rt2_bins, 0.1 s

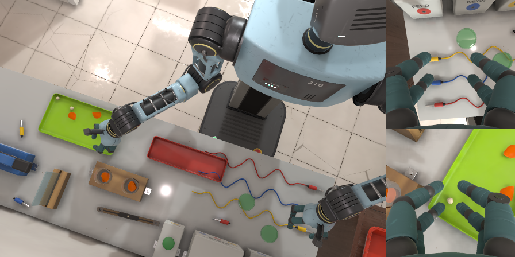R 390 -508 63, 32 -48 -82, -86 -51 -4, 18, tips 19 -17 131, 19 17 131, -19 16 131, -19 -17 131. L 439 199 146, 37 -4 -93, -9 -100 0, 53, tips 18 35 131, 19 -34 131, -19 -34 131, -19 35 131. Base. Camera 453 -163 1136, -19 -5 -98, -32 95 1

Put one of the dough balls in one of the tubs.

0 128 128 128 123 123 140 213 128 128 128 128 128 128 128 128 128 128 128 128 128 128 128 128 128 128 133 128 128 128 128 128 128 128 128 128 128 128 128 128 128 128
